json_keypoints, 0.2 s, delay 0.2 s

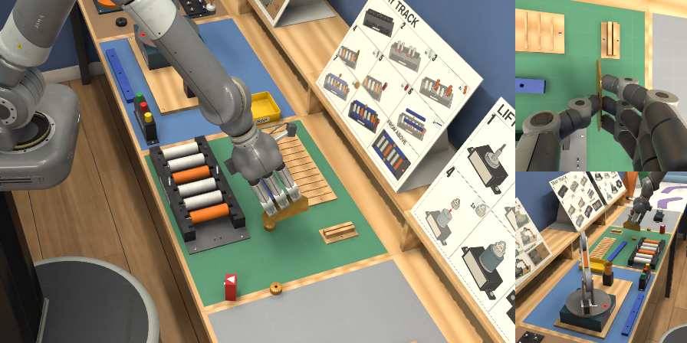R 618 -129 113, 41 -9 -91, 25 -95 21, 0, tips 0 -12 175, 30 7 178, 0 8 178, -30 9 178. Base. Camera 489 -1245 1238, 5 73 -68, 100 -6 1
{"arm": {"points": [567.8, -118.5, 222.1, 615.1, -119.7, 111.3, 620.0, -138.7, 115.4], "thumb": [0.0, -11.8, 175.1], "index": [30.3, 7.2, 177.7], "middle": [0.0, 7.9, 177.6], "ring": [-30.3, 8.6, 177.5]}, "base": [0.0, 0.0, 0.000]}

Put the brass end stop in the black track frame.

{"arm": {"points": [477.4, -115.5, 232.2, 512.9, -112.8, 117.2, 518.2, -131.9, 120.1], "thumb": [0.0, 5.4, 166.4], "index": [30.3, -1.6, 173.8], "middle": [0.0, -1.2, 173.6], "ring": [-30.3, 0.3, 174.3]}}
